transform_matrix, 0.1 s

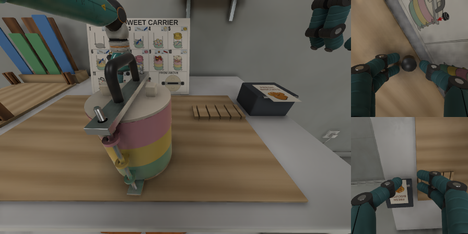R 403 -249 222, 0 0 -100, 2 100 0, 24, tips 0 -21 145, 12 20 146, -12 20 147. L 627 176 27, 0 1 -100, 82 -57 0, 32, tips 0 25 146, 12 -24 147, -12 -24 147. Base. Head 0 37. Camera 195 0 233, 80 0 -60, 0 -100 0
right matrix: -1.000 0.024 -0.002 0.403 0.024 1.000 0.002 -0.249 0.002 0.002 -1.000 0.222; gripper: 0.024; thumb: 0.000 -0.021 0.145; index: 0.012 0.020 0.146; middle: -0.012 0.020 0.147
left matrix: 0.568 0.823 0.003 0.627 0.823 -0.568 0.007 0.176 0.007 -0.002 -1.000 0.027; gripper: 0.032; thumb: 0.000 0.025 0.146; index: 0.012 -0.024 0.147; middle: -0.012 -0.024 0.147
base: 0.000 0.000 0.000
head: -0.001 0.649

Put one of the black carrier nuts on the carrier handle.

right gripper: 0.023; index: 0.012 0.019 0.146; middle: -0.012 0.021 0.147
left matrix: 0.569 0.822 0.004 0.627 0.822 -0.569 0.007 0.177 0.008 -0.001 -1.000 0.027; gripper: 0.031; thumb: 0.000 0.023 0.146; index: 0.012 -0.022 0.147; middle: -0.012 -0.022 0.147
